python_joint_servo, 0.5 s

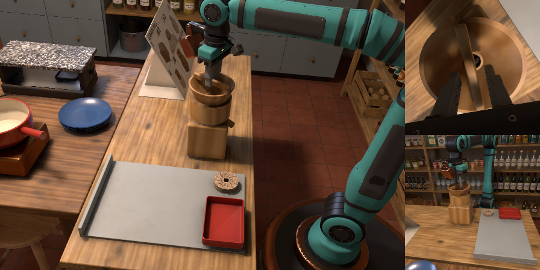R joints 3 -9 101 0 87 10, 568 -24 270, 0 0 -100, 22 98 0, 34. Camera 289 908 860, 23 -73 -64, -94 -35 5
arm.servo_j([0.048, -0.149, 1.765, 0.002, 1.525, 0.173])
arm.gripper.move(0.034)

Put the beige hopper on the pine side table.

arm.servo_j([0.047, -0.148, 1.768, 0.001, 1.524, 0.185])
arm.gripper.move(0.000)
